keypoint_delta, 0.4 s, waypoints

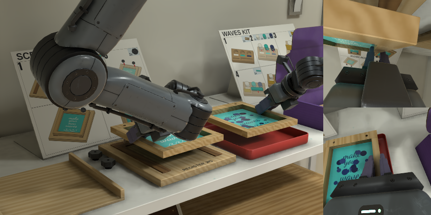R 300 373 1293, -42 64 64, 83 -1 55, 19. L -64 371 1054, -48 60 64, -80 0 -60, 19. Base. Camera 450, 0 27 96, 100 1 0

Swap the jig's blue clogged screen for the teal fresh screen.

R500499500516500511484500490 L497507502517501512487501489 B500500500
